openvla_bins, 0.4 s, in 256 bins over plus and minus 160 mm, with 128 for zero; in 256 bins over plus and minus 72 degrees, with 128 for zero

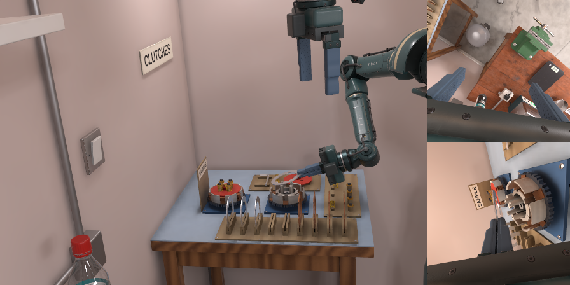R 275 96 1601, -91 28 32, 36 90 23, 1. L 175 -105 861, 9 95 31, 18 29 -94, 110. Base. Camera 724, -9 -95 -31

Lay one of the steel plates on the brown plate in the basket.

129 128 129 128 127 129 0 128 128 128 128 128 128 255 128 128 128
